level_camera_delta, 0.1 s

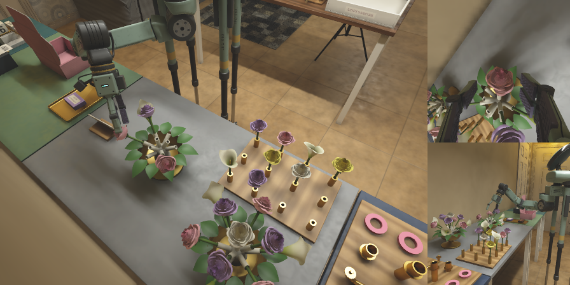R -300 551 508, 10 88 -47, -24 48 85, 72. Base. Camera 737, -2 79 61, 100 3 0

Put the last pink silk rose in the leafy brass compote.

R516458520498494504500 B500500500
